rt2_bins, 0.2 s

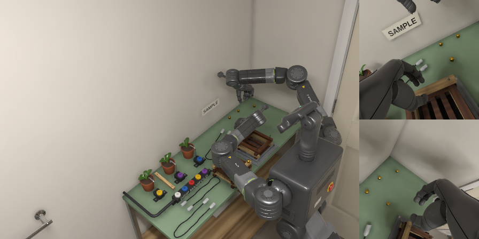R 536 -322 240, -2 2 -100, -5 -100 -2, 26, tips 15 27 125, 24 67 126, 7 68 126, -10 41 66, -21 39 59. L 464 -242 100, 4 -22 -97, -100 -5 -3, 24, tips 15 -27 125, 24 -66 125, 7 -67 125, -10 -41 63, -22 -40 57. Base. Camera -375 939 1391, 59 -51 -63, -71 -70 -10

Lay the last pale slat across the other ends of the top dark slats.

0 128 128 128 128 128 128 186 128 128 128 128 128 128 128 128 128 128 128 128 128 128 128 129 129 145 128 128 128 179 128 128 128 128 128 128 128 128 128 128 128 129 128 128 128 128 128 128
